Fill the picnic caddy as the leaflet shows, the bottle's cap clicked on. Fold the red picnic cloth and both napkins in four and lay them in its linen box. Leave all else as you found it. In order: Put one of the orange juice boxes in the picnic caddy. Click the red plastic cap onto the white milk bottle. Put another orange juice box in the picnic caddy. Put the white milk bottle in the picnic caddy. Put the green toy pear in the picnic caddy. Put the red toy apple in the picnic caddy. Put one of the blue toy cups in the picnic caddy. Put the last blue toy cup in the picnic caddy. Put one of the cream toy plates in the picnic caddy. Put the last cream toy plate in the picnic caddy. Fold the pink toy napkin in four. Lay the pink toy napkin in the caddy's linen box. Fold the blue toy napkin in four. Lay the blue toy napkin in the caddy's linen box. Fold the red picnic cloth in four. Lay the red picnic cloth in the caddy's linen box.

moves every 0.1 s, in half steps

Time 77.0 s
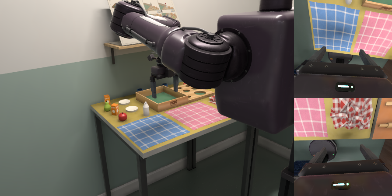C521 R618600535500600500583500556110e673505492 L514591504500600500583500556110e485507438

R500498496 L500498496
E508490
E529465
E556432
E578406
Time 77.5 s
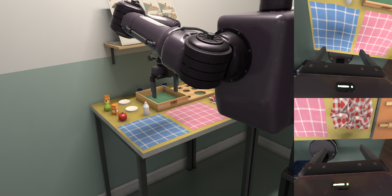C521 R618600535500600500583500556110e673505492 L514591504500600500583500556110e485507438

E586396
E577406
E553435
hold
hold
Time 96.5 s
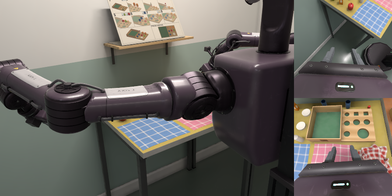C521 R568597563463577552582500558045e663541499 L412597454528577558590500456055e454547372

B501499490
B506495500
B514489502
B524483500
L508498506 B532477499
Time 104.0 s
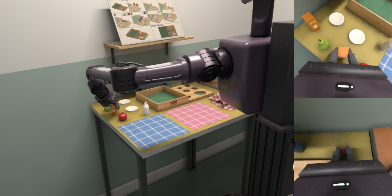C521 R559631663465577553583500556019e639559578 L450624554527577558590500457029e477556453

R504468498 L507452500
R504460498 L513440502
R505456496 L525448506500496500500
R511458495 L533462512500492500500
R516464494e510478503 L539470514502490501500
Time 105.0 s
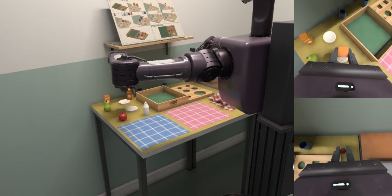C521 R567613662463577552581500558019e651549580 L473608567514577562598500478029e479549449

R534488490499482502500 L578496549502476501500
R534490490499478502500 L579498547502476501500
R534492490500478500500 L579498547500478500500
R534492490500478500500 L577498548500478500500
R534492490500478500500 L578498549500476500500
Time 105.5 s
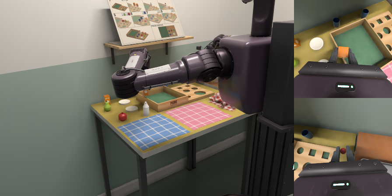C521 R575611660454577545570500572019e664548580 L492608580501577564600500498029e476563462

R534492490500478500500 L579498547500476500500e510560603
R537494490499478502500 L578498549499478502500e517550610
R537494490499478502500 L578498549499478502500e525532616
R537492490500478500500 L579498547500476500500e529504617
R535492488500478500500 L579496547500476500500e532480617
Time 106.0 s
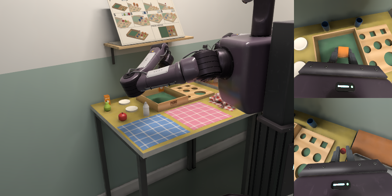C521 R584610657445577534553500585019e674547579 L513608594487577563598500520029e481573492

R535490488500478500500 L578498546500476500500e542468616
R535492488500480500500 L579498544500476500500e549444614
R535494488500480500500 L579498544500476500500e561420610
R535492488500478500500 L578498546500476500500e573410604
R535490488500478500500 L576498545500476500500e590416594
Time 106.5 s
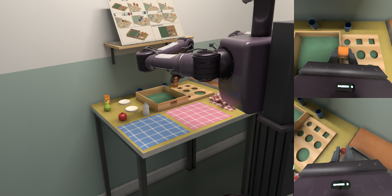C521 R594608655439576522534500594019e680545577 L535608608473577558591501542029e496555523

R534492487500478500500 L572498544500478500500e601430582
R527492490500482500500 L562502544500486500500e587462557
R521494491500486500500 L549506548e566494538
R512496494500492500500 L541510549e556508528
L539510548e557510526
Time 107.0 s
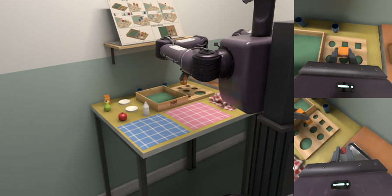C521 R601607653436576512519500598019e682543576 L552610623466577554585501552029e518546538

L542510548e563508526
L542510548
L531514547
L514518545
L507520545
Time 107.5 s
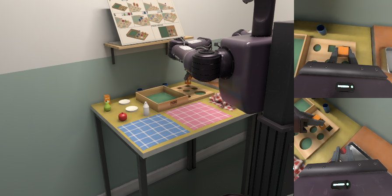C521 R601607653437576512520500598019e682543576 L560615638466577554585501552029e534549544

L508520540
L505518528
L499512514
L498506503
hold
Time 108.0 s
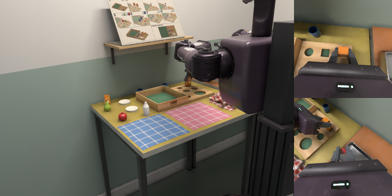C521 R601607653437576512520500598019e682543576 L561619644466577554586501552029e542552545

hold
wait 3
R498498496
R496498495 L496498495
hold
hold
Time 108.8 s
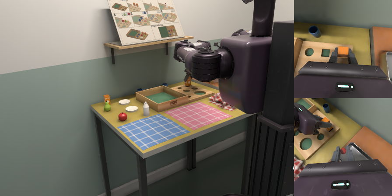C521 R601607653437576512520500598019e682543576 L561619644466577554586501552029e541552545

hold
L500500497
L498502499
L498504496
L498504496
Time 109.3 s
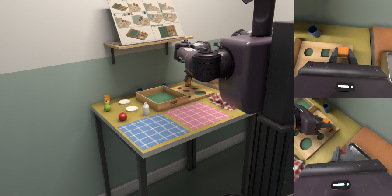C521 R601607653437576512520500598019e682543576 L561620644466577554586501552029e542552545

L498504496
L498506496
L498508496
L498508496
L499510494
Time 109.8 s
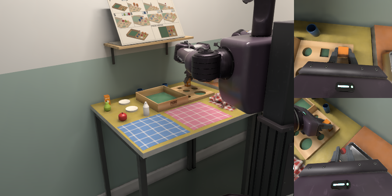C521 R601607653437576512520500598019e682543576 L561622644466577554586501552029e542554545

L499508494
L500504497
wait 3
L498498496500500500519
hold
L498498496
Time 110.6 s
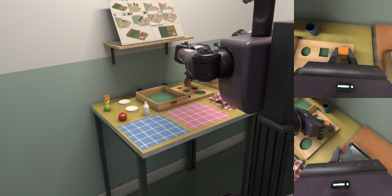C521 R601607653437576512520500598019e682543576 L561623644466577554586501552029e542555545

hold
hold
hold
L501490491
L507474480
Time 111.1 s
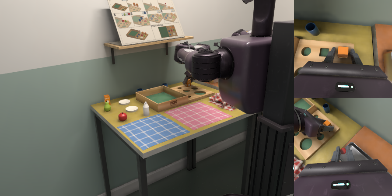C521 R601607653437576512520500598019e682543576 L561623643466577554586501552048e542554545

L514460471
L520454462
L515460469
L507480483e504490501
Le509494501
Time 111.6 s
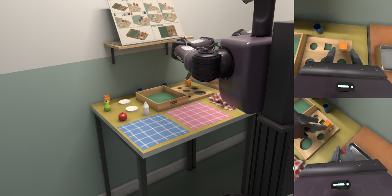C521 R601606653436576512520500598019e682543576 L565613637466577555586501551048e538549545

hold
hold
L476496468
L453494442501500498504
L442494434501500498500
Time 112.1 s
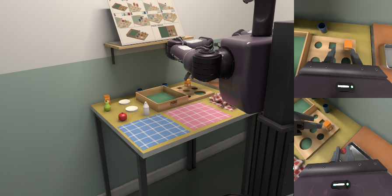C521 R601607653436576512520500598019e682543576 L560613631467577555586501552048e529548543

L442496434
L431498438500502500500e418496463
L416498442500504500500
L406500442498504499500
L406500442498504499500
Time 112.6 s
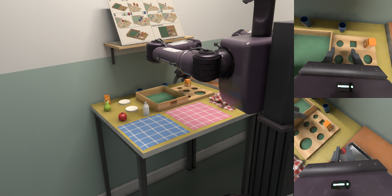C521 R601607653436576512520500598019e682543576 L540612614468577556587500549052e505548530

L408498443500504500500
L408498443499506502500e425502419
L409500445e434502413
L409500445500504500500e441504408
L408500443500506500500e446504400
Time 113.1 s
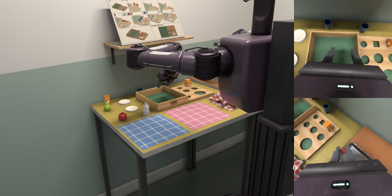C521 R601606653436576512519500598019e682543576 L517612601470577557589501546052e484549506

L409498445500506500500e456510397
L411496446501504498500e466506397
L410500443500504500500
L409498445500504500500
L409500445500506500500
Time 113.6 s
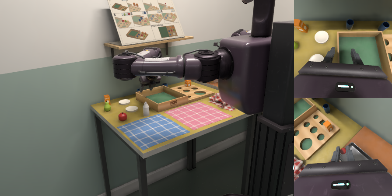C521 R601606653437576512520500598019e681543576 L489612584474577558591500541052e475551475

L409498445500506500500
L410498447500504500500
L408500463
L404500480
L403500487
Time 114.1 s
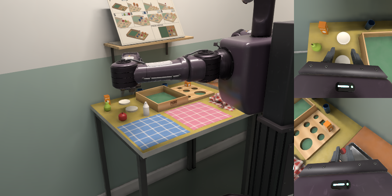C521 R600606653437576512520500598019e681543576 L465613573476577559593500538052e477553457

L407502489
L425502505
L444500524502500501500
L454500533
L455500534e493494554
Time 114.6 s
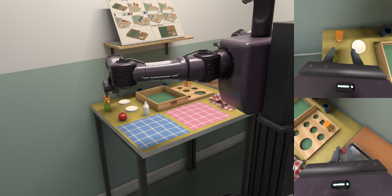C521 R600607653437576512520500598019e681543576 L442614576476577560593500537052e476554461

L467506533e494494553
L475512531e496500546
L481516530e499504546
L483514527e500504544
L490506517e501502530
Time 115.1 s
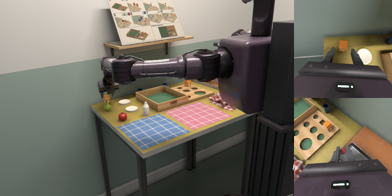C521 R600607653437576512520500598019e681543576 L434618585476577560593500538052e475553473

Le502502514
hold
hold
hold
hold
L504498501
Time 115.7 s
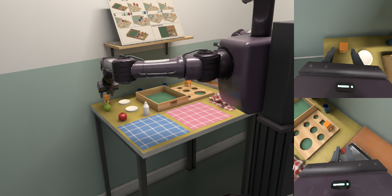C521 R600606653437576512520500598019e681543576 L433618586476577560593500538052e475553474

L506498502
hold
hold
hold
L499506504
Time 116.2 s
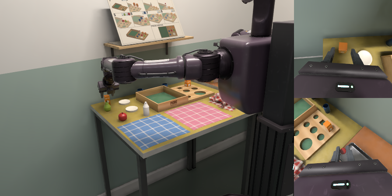C521 R600607653437576512520500598019e681543576 L434618586476577560593500538052e475553474

L496514512
L497518515
L497518515
L495518514
L496516512
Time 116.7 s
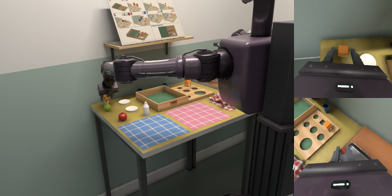C521 R600607653437576512520500598019e681543576 L432623590476577559593500538052e476555480

L498508506500498500500
L502500501
hold
L502496497500500500484
hold
hold
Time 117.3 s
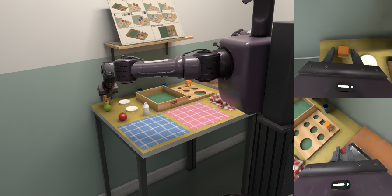C521 R600606653437576512520500598019e682543576 L432625591475577559592500538046e476555481

L503498500
L503498500500500500489
hold
hold
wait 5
L501486498
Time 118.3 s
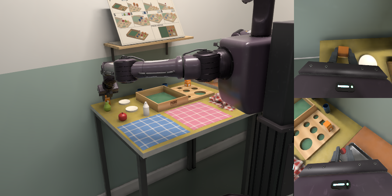C521 R600607653437576512520500598019e682543576 L432625592475577559592500538029e476555481

L505472496
L515462489
L528460481
L542470476
L556482474
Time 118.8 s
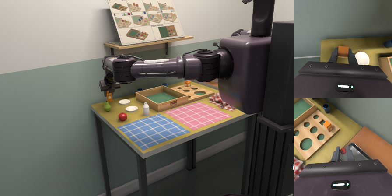C521 R600606653437576512519500598019e682543576 L436617589475577559592500538029e475554475

L561488473
L560488474
L559488473
L563488471
L575482470
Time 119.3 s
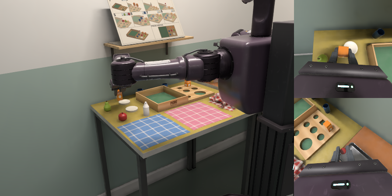C521 R600607653437576512520500598019e681543576 L454614581475577559592500538029e476553465

L589474468
L597472468
L598474474
L593484505500498500500e496490539
L590494540500496500500e496484581
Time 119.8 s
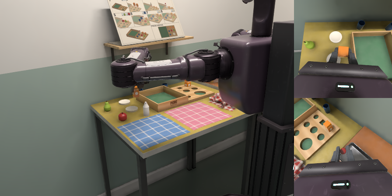C521 R600606653437576512519500598019e681543576 L479608575475576559592500539029e476552462

L591498555500494500500
L591500555498494499500
R502498497 L590498553500494500500
L590496550500494500500
L590498550500494500500e537484616
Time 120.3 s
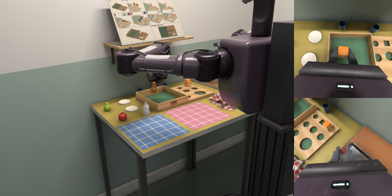C521 R601607653437576512520500598019e681543576 L504608591472577557590500544029e478549492

L590498553500494500500e549482614
L589498554500494500500e560488612
L590498553500494500500e568488603
L589498551500494500500e575476591
L585498549502496501500e581478583
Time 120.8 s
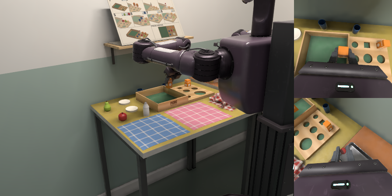C521 R601607653437576512520500598019e682543576 L528608607468577555587500550029e495544521

L570500553502498501500e572490564
L554506556
L546508555
L542512558
L531528569
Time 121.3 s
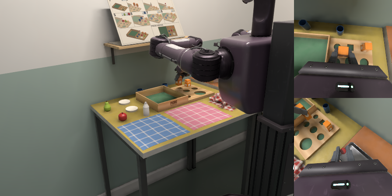C521 R601607653437576512520500598019e682543576 L544611623467577555586500551029e514544536

L517542576
L504536552
L498520523
L496506505
hold
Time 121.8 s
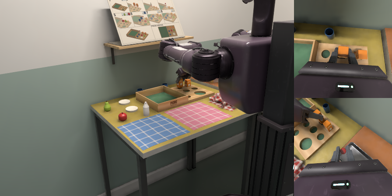C521 R601607653437576512519500598019e682543576 L546618635467577555586500551029e523549540

hold
L500500497
hold
hold
L498498496
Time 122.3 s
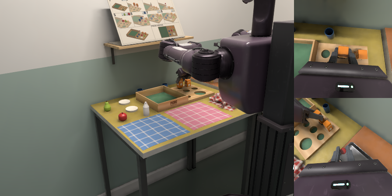C521 R601607653437576512520500598019e682543576 L547618635467577555586500551029e523549540

L496498495
L496498495
hold
hold
L498500496500498500500
L496502495498496499500
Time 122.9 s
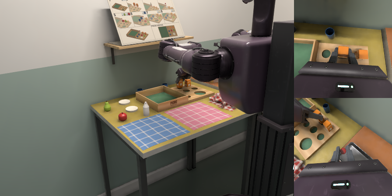C521 R601607653437576512520500598019e682543576 L546619635467577555586500551029e522549540

L498504496
L501504496
L500506497
L498506496
L498506496
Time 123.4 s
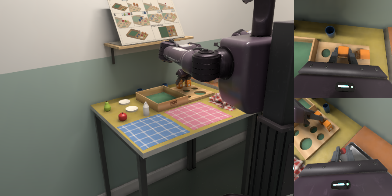C521 R601607653437576512520500598019e682543576 L546620635467577554585500552029e523550541

L500508497
L500510497
L500508497
L498504496
hold
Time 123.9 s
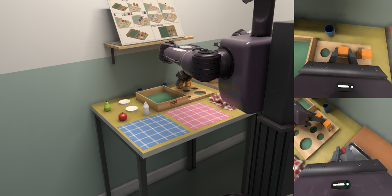C521 R601607653437576512520500598019e682543576 L546623635467577554585500552029e523551541

hold
L500498497
L500498497500500500515
hold
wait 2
L499496494
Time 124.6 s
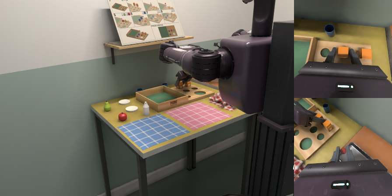C521 R601607653437576512520500598019e682543576 L546623635467577554585500552044e523551541

L505484486
L512468477
L520452465
L521446461
L511464474
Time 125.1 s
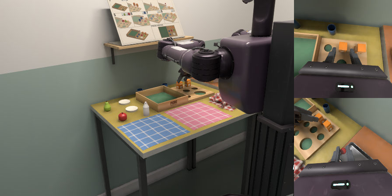C521 R601607653436576512519500598019e682543576 L550614628467577554585500552044e521547539

hold
L500498497
hold
L497498493502500501503
L484492471
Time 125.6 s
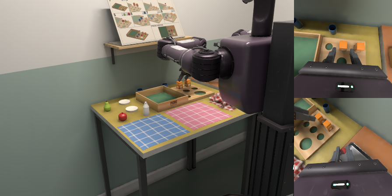C521 R601607653437576512519500598019e682543576 L550612627466577554585500552044e520547539

L470486449500500500507
L463484439e451484472
L464486437500500500504
L464486440498500499500e452506471
L475490460
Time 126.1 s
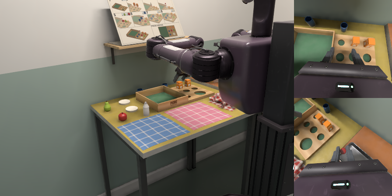C521 R601607653437576512519500598019e682543576 L543609613467577555586500552055e506545531

L488496482
hold
hold
hold
L486498485502512501500e471492475
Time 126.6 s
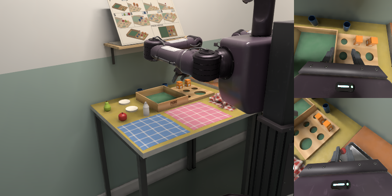C521 R601607653437576512520500598019e682543576 L540608610467577554586500552055e505545530

L475498470503526500500e445486450
L472496463501530498500e435496436
L472496463500530500500e441506435
L473498466500528500500
L474498464501528498500
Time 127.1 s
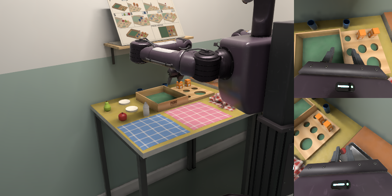C521 R601606653437576512519500598019e682543576 L534608602480577561595500530055e489544512

L465498445501526498500
L452498426500522500500
L449498417500522500500
L451498418500522500500
L450498419500520500500
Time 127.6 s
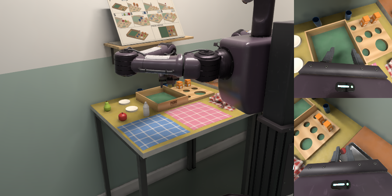C521 R600606653437576512519500598019e682543576 L521607582497576564600500505055e476549480

L450498419500520500500
L451498418500522500500
L451498418500522500500
L449498417500520500500
L451498418500520500500
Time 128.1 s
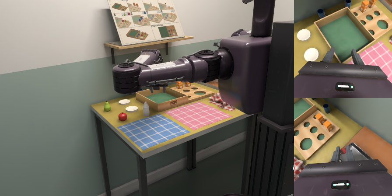C521 R600607653437576512519500598019e681543576 L507607560510576564599500485055e481554443

L450498419498520499500
L450500422498520499500
L455504433500512500500e537514445
L458508445
L461510452
